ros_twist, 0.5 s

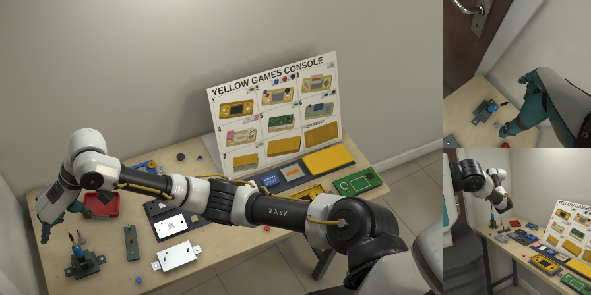R 563 -429 1027, 0 0 -100, 91 42 0, 69, tips 15 -12 123, 15 101 125, 6 43 75, -10 40 66, -21 40 59. Base. Camera 361 111 1993, -16 -57 -80, -97 22 4

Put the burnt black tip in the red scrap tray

twist: {linear: {x: -0.001, y: 0.000, z: -0.080}, angular: {x: 0.00, y: 0.00, z: 0.00}}
gripper: {position: 0.029}
thumb: {thumb_x: 0.000, thumb_y: 0.047, thumb_z: 0.002}
index: {index_x: 0.000, index_y: -0.046, index_z: 0.002}
middle: {middle_x: 0.000, middle_y: 0.000, middle_z: 0.000}
ring: {ring_x: 0.000, ring_y: 0.000, ring_z: 0.000}
little: {little_x: 0.000, little_y: 0.000, little_z: 0.000}
cmd_vel: {linear: {x: 0.000, y: 0.000}, angular: {z: 0.000}}
